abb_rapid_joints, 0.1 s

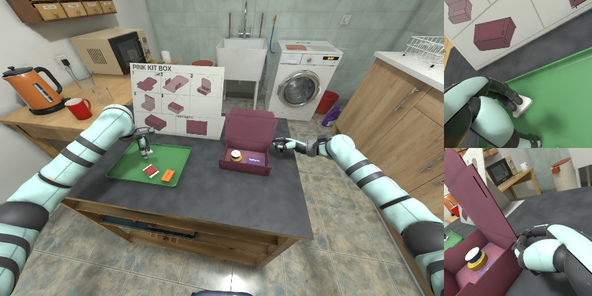R joints 52 48 -27 70 138 -68 31, 612 -173 45, -33 88 -34, 94 29 -16, 0, tips 28 66 79, 24 92 102, 4 33 54. L joints 55 53 -23 90 83 -115 88, 605 325 31, -21 -9 -97, -90 -38 23, 48, tips 13 -9 105, 18 -70 105, 4 -70 105. Torso joints 157. Base. Head 2 31. Camera 210 3 470, 70 4 -71, 4 -100 -1
T_ROB_R: MoveAbsJ [51.6,48.1,-27.0,69.9,137.7,-68.5,30.9], vmax, fine, tool0;
T_ROB_R: g_MoveTo 0.0;
T_ROB_R: Set_thumb [27.5,65.9,79.5];
T_ROB_R: Set_index [24.1,92.0,101.8];
T_ROB_R: Set_middle [4.4,33.3,54.3];
T_ROB_L: MoveAbsJ [55.2,53.4,-23.0,90.1,83.0,-114.8,88.2], vmax, fine, tool0;
T_ROB_L: g_MoveTo 48.2;
T_ROB_L: Set_thumb [12.6,-9.1,104.6];
T_ROB_L: Set_index [18.0,-70.2,105.1];
T_ROB_L: Set_middle [3.6,-69.6,105.3];
Set_torso [156.8];
Set_base [0.0,0.0,0.0];
Set_head [2.3,31.4];

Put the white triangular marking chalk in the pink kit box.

T_ROB_R: MoveAbsJ [51.7,48.1,-27.0,69.9,137.7,-68.5,30.9], vmax, fine, tool0;
T_ROB_R: Set_thumb [27.6,65.0,79.8];
T_ROB_R: Set_index [24.1,92.2,101.6];
T_ROB_R: Set_middle [4.2,33.3,54.8];
T_ROB_L: MoveAbsJ [54.4,54.4,-22.8,91.3,84.2,-115.4,88.8], vmax, fine, tool0;
T_ROB_L: Set_thumb [12.7,-9.7,104.6];
T_ROB_L: Set_index [17.7,-69.3,105.2];
Set_base [0.0,-0.1,0.0];
